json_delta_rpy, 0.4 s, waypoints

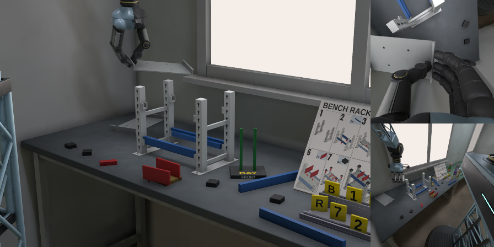R 653 -247 290, 13 6 -99, -47 88 -1, 0, tips 0 -12 175, 30 11 177, 0 10 177, -30 10 177. Camera -1200 -755 604, 95 17 -27, 17 -99 -1

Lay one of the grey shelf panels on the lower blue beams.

{"arm": {"position": {"x": -38.5, "y": -60.6, "z": 8.1}, "rotation": {"roll": 6.7, "pitch": 3.2, "yaw": -25.2}, "thumb": {"thumb_x": 0.0, "thumb_y": 24.3, "thumb_z": -13.2}, "index": {"index_x": 0.0, "index_y": -12.0, "index_z": -5.1}, "middle": {"middle_x": 0.0, "middle_y": -13.1, "middle_z": -6.0}, "ring": {"ring_x": 0.0, "ring_y": -12.6, "ring_z": -5.6}}}
